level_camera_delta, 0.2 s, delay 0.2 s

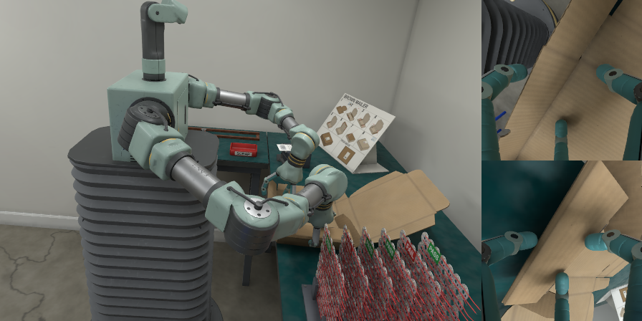R 250 602 879, 4 90 43, 4 -43 90, 60, tips 0 -40 142, 33 19 139, -31 19 138. L 181 634 1122, -26 96 8, 57 9 81, 94, tips 0 53 147, 46 -27 147, -51 -30 146. Base. Camera 661, 3 41 91, 100 -7 0

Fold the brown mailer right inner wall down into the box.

R515502510503505502498t500502498i500500500m500500500 L496511503505500503499t500501500i500500500m499504502 B500500500
